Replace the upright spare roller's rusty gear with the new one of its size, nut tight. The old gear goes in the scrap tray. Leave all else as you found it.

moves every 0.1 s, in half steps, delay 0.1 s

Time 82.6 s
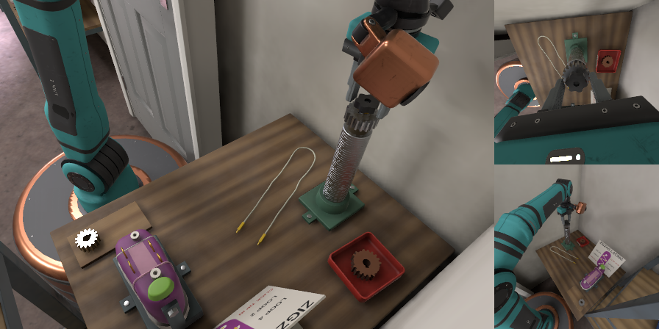C549 R550587360500600500577500436047

R497496498501356498500
R497496498501358498500
R496498500501358498500
R497498501501356498500
R497498501501370498500
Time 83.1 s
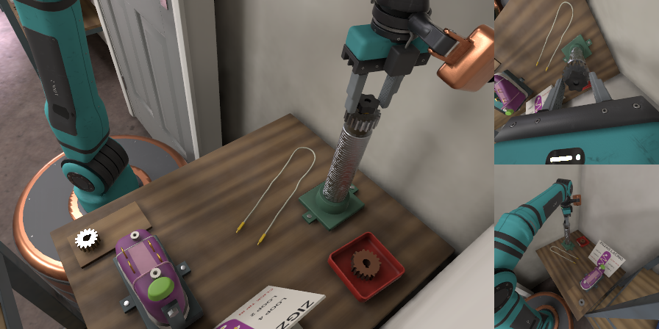C549 R550587360499600500594501534047

R497496501501412498500
R497496501500456500460
R497498501500486500460
R497498501500498500460
R498498499501500498490
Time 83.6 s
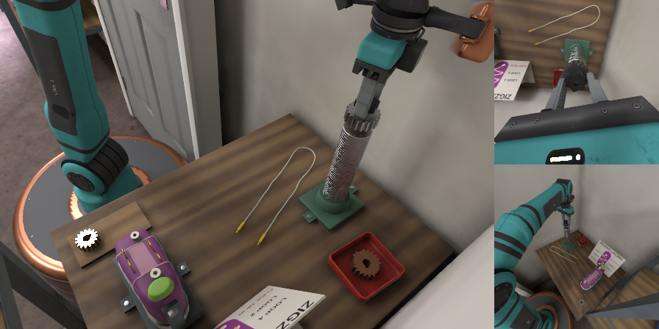C549 R550587360500600500558500581038

R498498499500514500490
R498498499500556500490
R497498501500598500500
R497498501498630499500
R497498501498640499500
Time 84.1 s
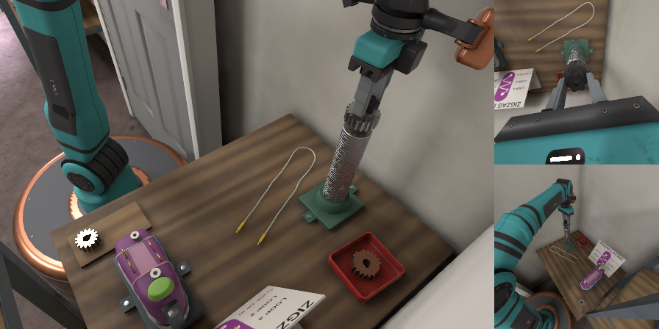C549 R550587360500600500576500565038

R497498501498644499500
R498498499500644500500
R498498499500644500500
R498498499500644500500
R498498499498642499500
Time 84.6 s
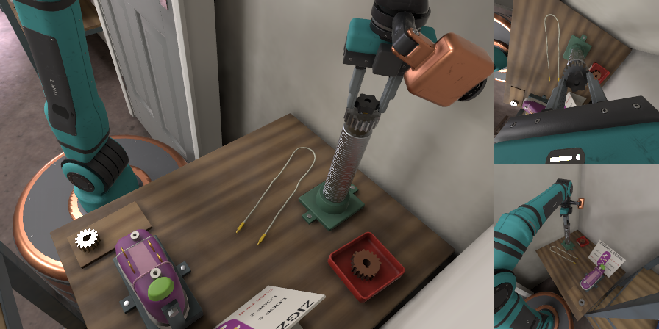C549 R550587360500600500595500468038

R498498499500644500500
R498498499500644500500
R498498499500644500500
R498498499500614500500
R498498499500570500500
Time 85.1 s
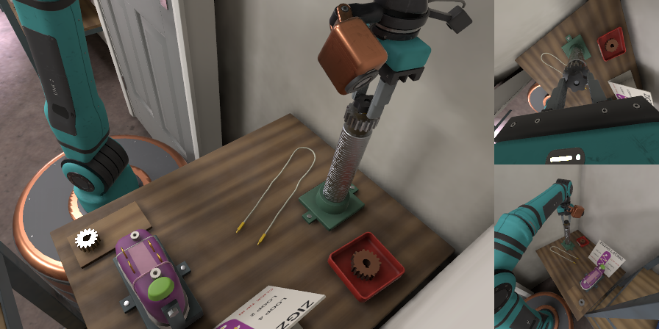C549 R550587360500600500520500402038

hold
hold
hold
hold
R498498499500498500510
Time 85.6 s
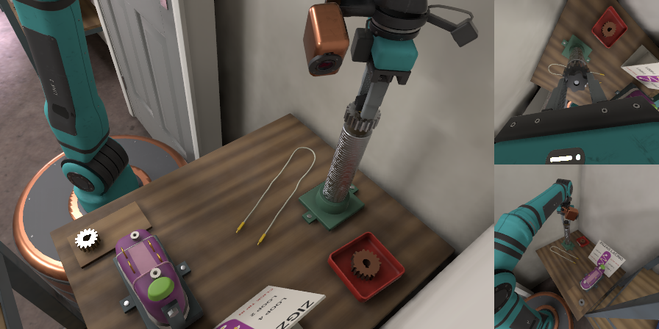C549 R550587360500600500489500401038

R498498499500498500509
hold
hold
R497496501498490499500
R497496501498450499500
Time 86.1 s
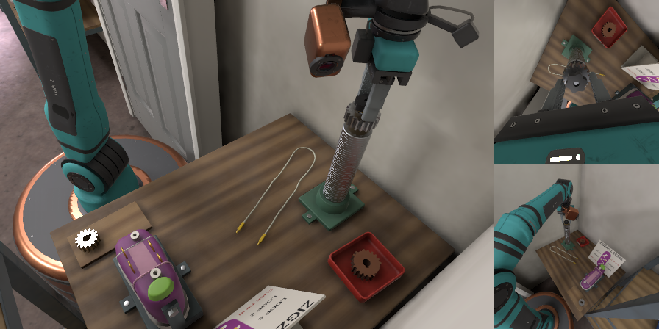C549 R550587360500600500490500401047

R497498501500406500500
R497498501500374500500
R497498501500360500500
R497496501500356500500
R496496500500356500500
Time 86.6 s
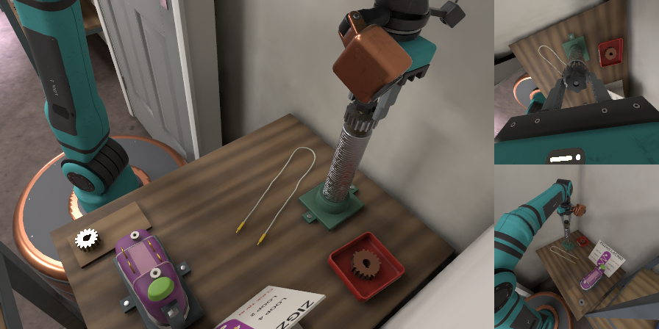C549 R550587360500600500559500419047

R497498501498356499500
R497498501499358497500
R497498501501358498500
R497496498501358498500
R497496498500356500500
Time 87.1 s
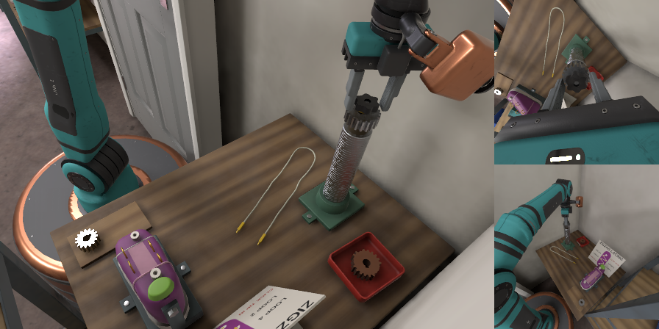C549 R550587360500600500600500509047

R497496501500356500500
R497496501500382500500
R497498501501426498500
R497498498501466498460
R496498500501490498460
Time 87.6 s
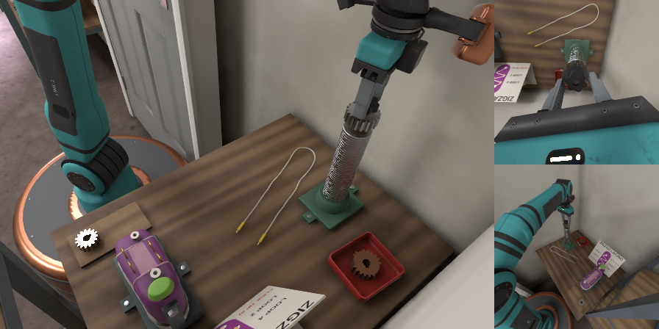C549 R550587360500600500560500580043

R497498501500498500465
hold
R497498501500526500500
R497498501500570500500
R497498501500612500500
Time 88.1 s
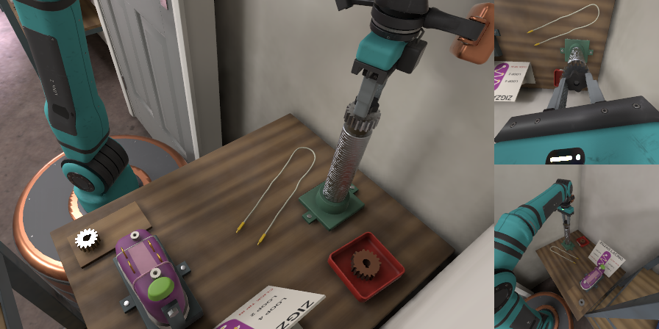C549 R550587360500600500564500577034

R497498501500634500500
R497498501500640500500
R497498501500642500500
R497498501500642500500
R497498501500644500500
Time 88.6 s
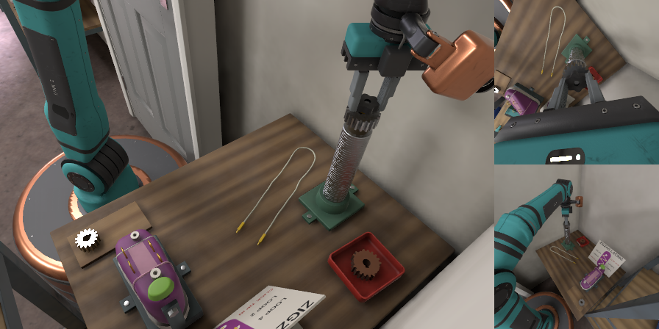C549 R550587360500600500600500492034

R497498501500644500500
R498498499500644500500
R500498500500644500500
R500498500500644500500
R500498500500638500500
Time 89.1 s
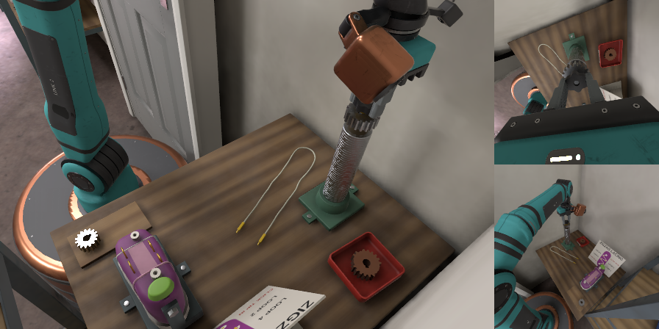C549 R550587360500600500544500410034

R500498500500602500500
hold
hold
hold
hold
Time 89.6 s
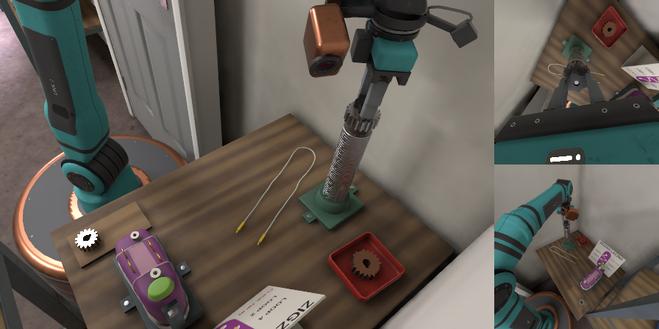C549 R550587360500600500490500401034

hold
R498498499498500499513
hold
hold
R497496501
R497496501500478500500
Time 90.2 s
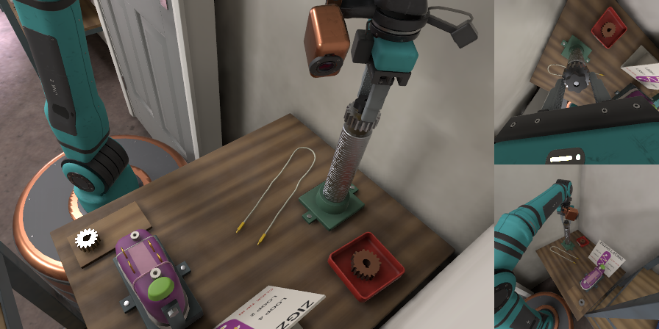C549 R550587360500600500489500401047

R497496501500436500500
R497496501500394500500
R497496501500368500500
R497496501500358500500
R498498499500356500500
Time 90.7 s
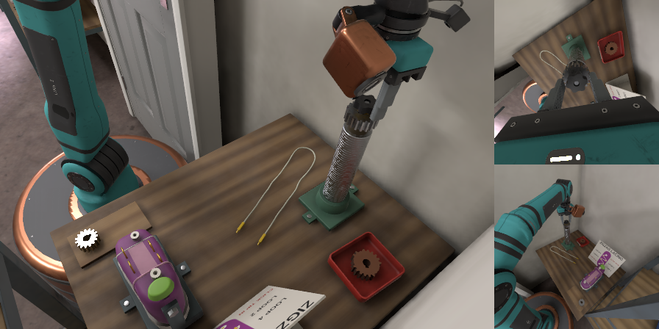C549 R550587360500600500546500411047

R497498498500356500500
R496498500500356500500
R496496500501358498500
R497496501501358498500
R497496501501358498500
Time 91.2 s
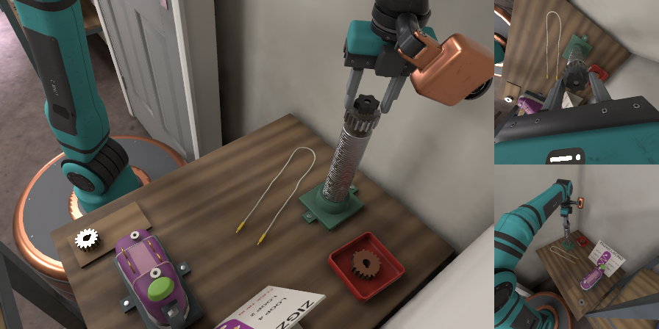C549 R550587360499600500600501495047

R497498501499356497500
R497498501499358497500
R496498500500394500500
R498496499500440500460
R498498499500478500460
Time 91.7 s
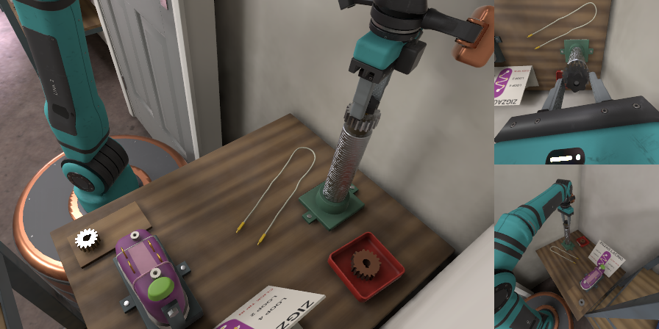C549 R550587360500600500563500578047

R498496499501494498460
R497498501501500498490
R497498501500504500490
R497498501500538500490
R497498501501582498500
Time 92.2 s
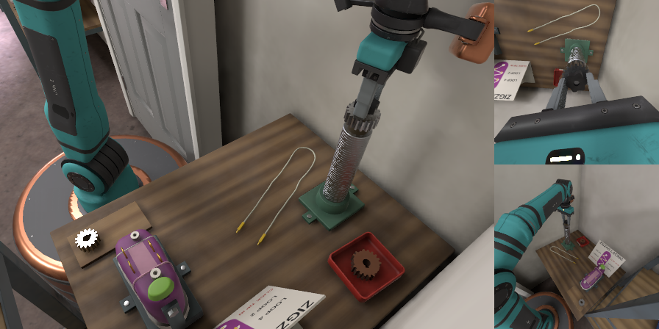C549 R550587360500600500560501580037

R497498501501620498500
R497498501500636500500
R497498501501642498500
R497498501501642498500
R497498501500644500500
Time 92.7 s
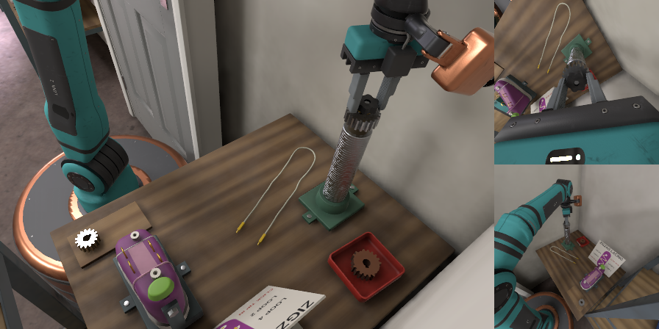C549 R550587360500600500600500507037

R497498501500644500500
R498498499498644499500
R498498499498644499500
R498498499498644499500
R500498500498644499500
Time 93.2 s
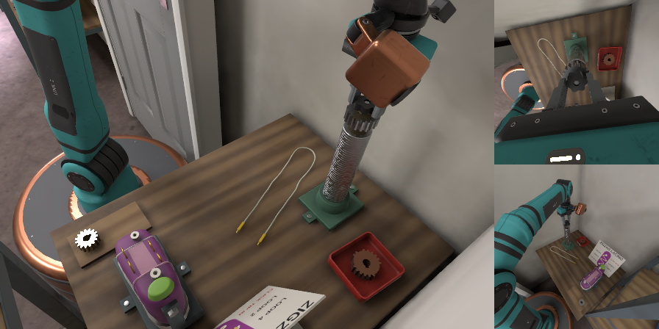C549 R550587360500600500556500417037

R500498500498630499500
R500498500498588499500
hold
hold
hold
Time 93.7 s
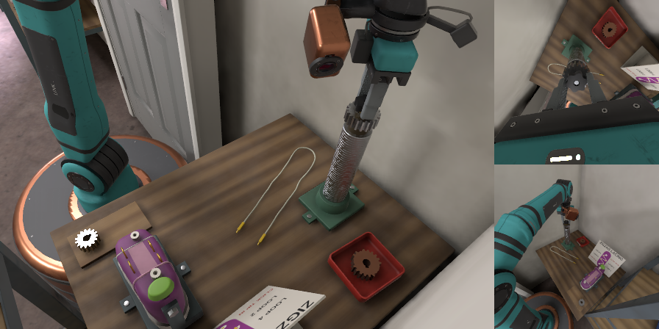C549 R550587360500600500490500401037

hold
R498498499498500499510
hold
R498496499500498500500
R497496501500466500500
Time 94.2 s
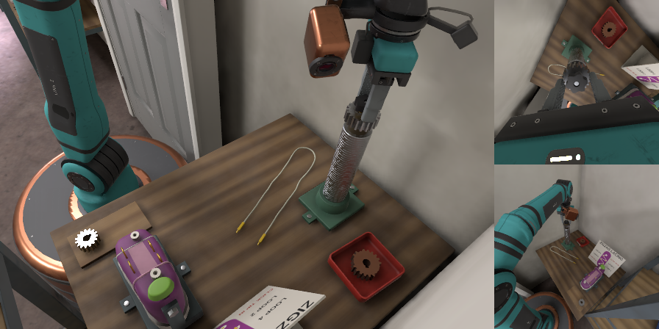C549 R550588360500600500489500401047

R497496501500420500500
R497498501500382500500
R496496500500364500500
R496496500498358499500
R496496500499356497500
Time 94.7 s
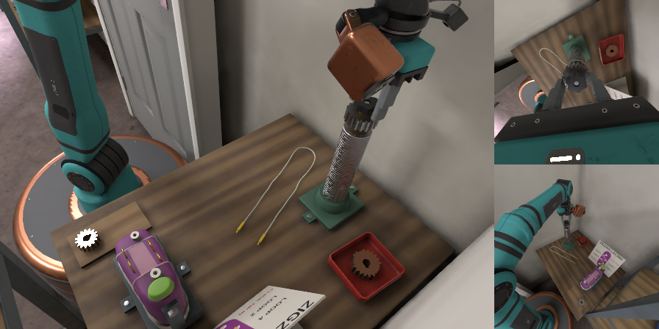C549 R550587360499600500552501415047

R497498501499356497500
R498498499500356500500
R498498499500356500500
R498496499500356500500
R497496501501356498500
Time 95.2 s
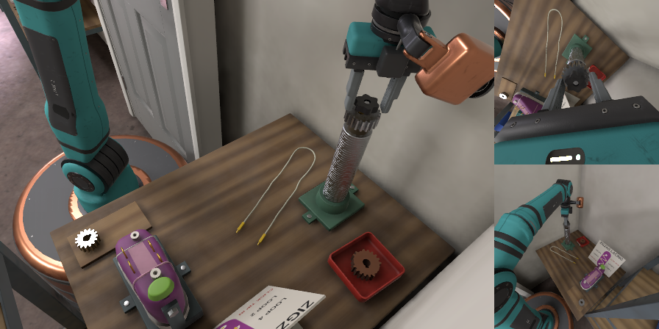C549 R550587360499600500600501502047

R497496501501356498500
R496498500501366498500
R496498500501406498500
R496498500501452498460
R497496501500484500460
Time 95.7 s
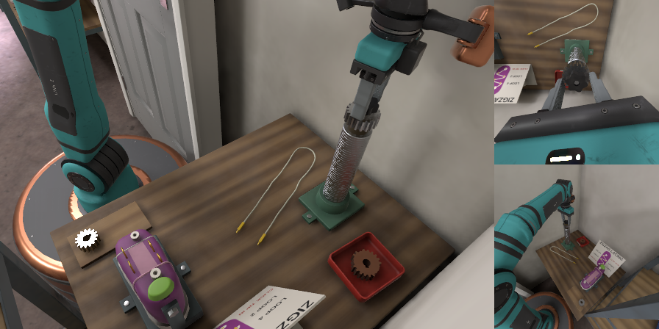C549 R550587360500600500560500580045

R498496499500498500465
hold
R498496499500512500500
R498496499500552500500
R498498499500596500500
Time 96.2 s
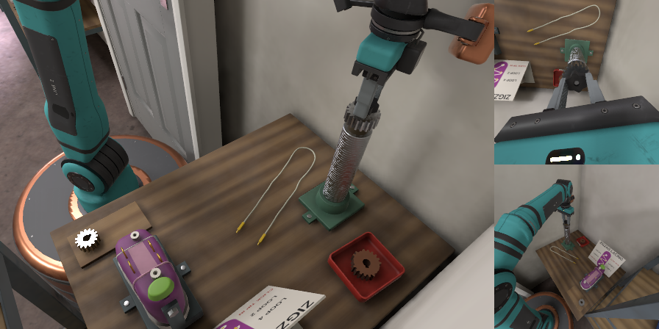C549 R550587360500600500560500580034

R498498499500628500500
R498498499500640500500
R498498499500644500500
R498498499500646500500
R498498499500646500500
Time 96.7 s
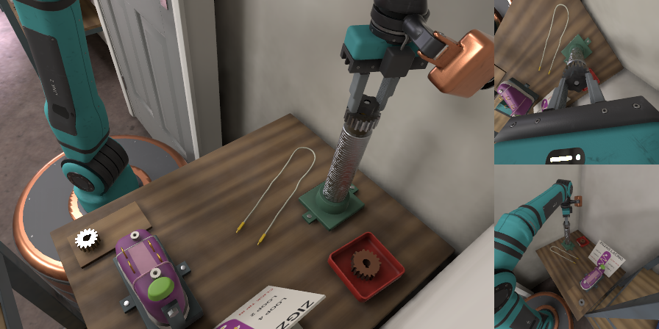C549 R550587360500600500600500502034

R498498499500646500500
R498498499500646500500
R498498499500646500500
R498498499500646500500
R498498499500646500500
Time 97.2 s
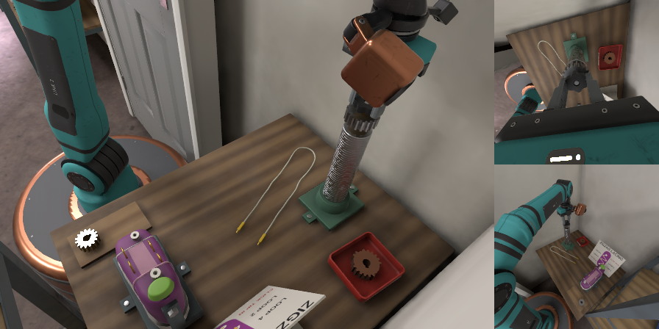C549 R550587360500600500552500415034

R498498499500622500500
R498496499500576500500
hold
hold
R498496499500504500500
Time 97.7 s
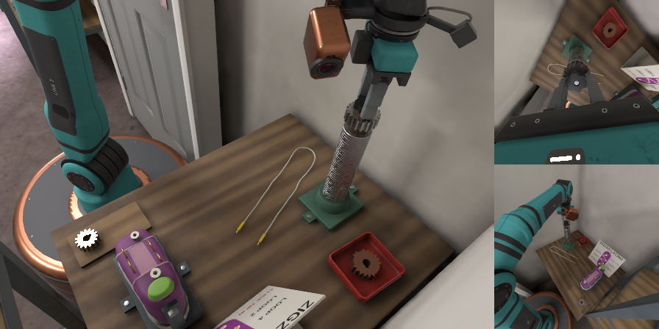C549 R550588360500600500491500400034

hold
hold
R498496499500502500513
hold
hold
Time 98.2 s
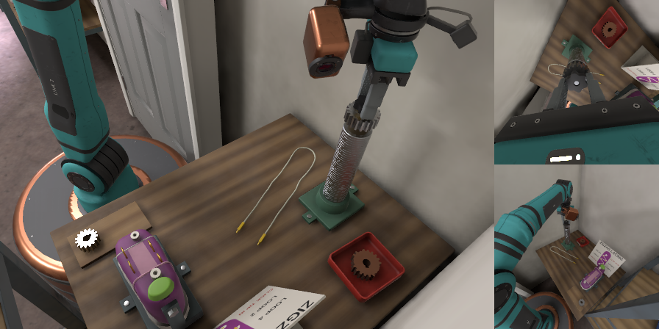C549 R550587360500600500490500401046

hold
R497498501500492500500
R497498501500454500500
R497498501500408500500
R497498501498374499500
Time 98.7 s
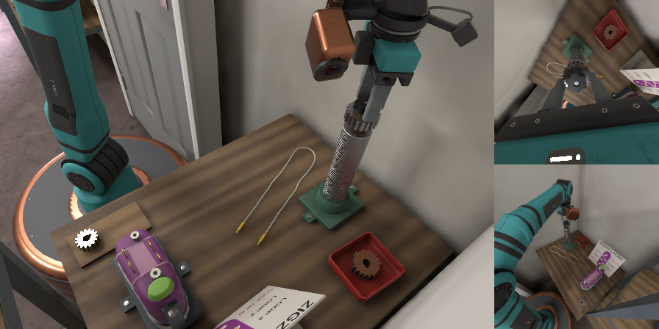C549 R550588360500600500503500400047

R497496501498360499500
R497496501498356499500
R497496501500356500500
R497498498500356500500
R496498500500356500500
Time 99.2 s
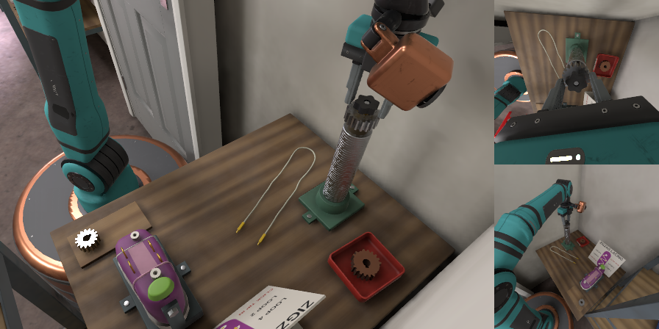C549 R550587360499600500586500449047

R496498500501356498500
R497496501501356498500
R498496499501356498500
R498496499501356498500
R497498501501376498500
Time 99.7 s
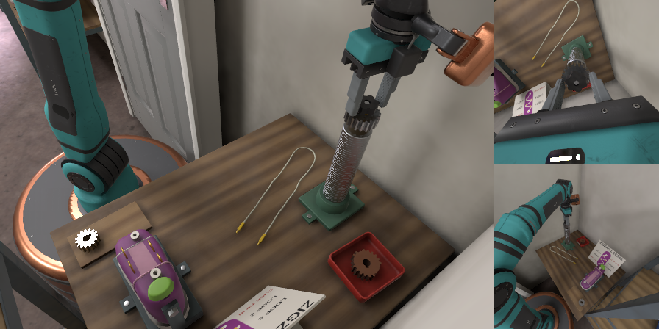C549 R550587360500600500587500549047

R497498501501420498500
R496498500500462500460
R496498500500488500460
R497498501500498500462
hold
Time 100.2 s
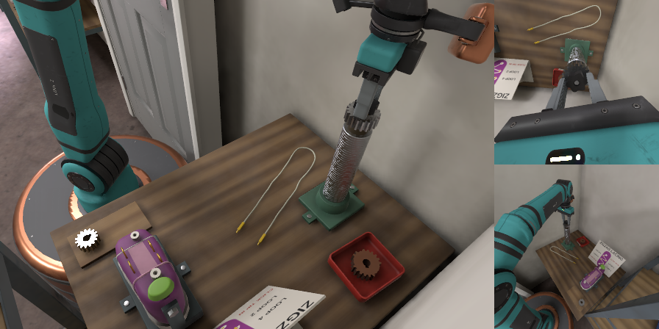C549 R550587360500600500556500583037

R497498501500522500500
R497498501500566500500
R497498501500608500500
R497498501500634500500
R497498501500642500500
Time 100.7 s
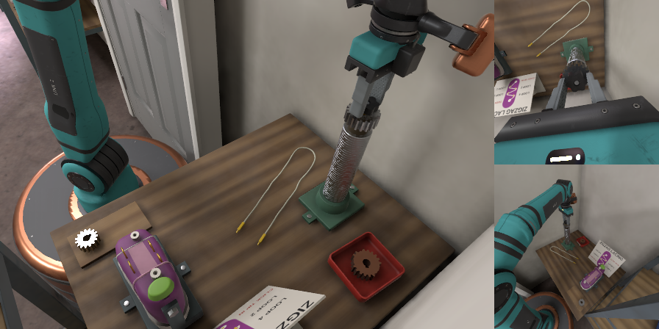C549 R550588360500600500584500554037

R497498501500644500500
R497498501500644500500
R498498499500644500500
R500498500500644500500
R500498500500644500500
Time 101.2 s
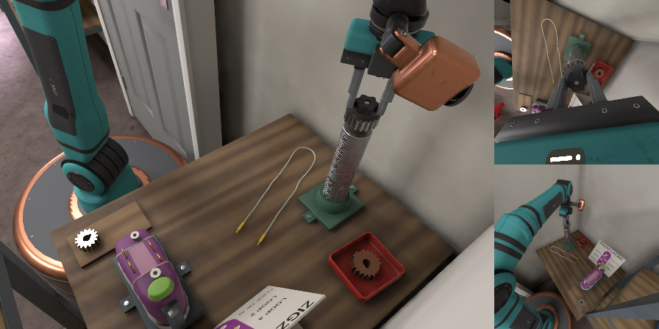C549 R550588360500600500589500455037

R500498500500644500500
R500498500500644500500
R500498500500642500500
R500498500500608500500
R498498499500562500500
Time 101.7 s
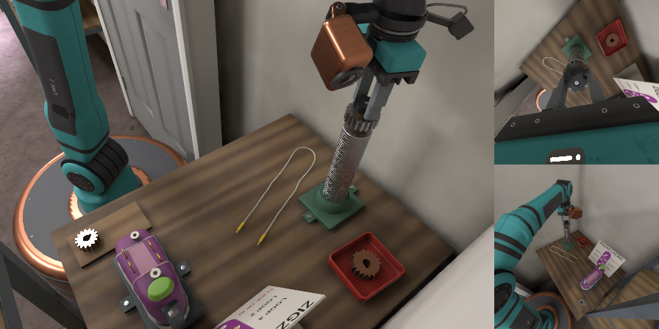C549 R550588360500600500507500400037

hold
hold
hold
hold
R498496499500500500510
hold
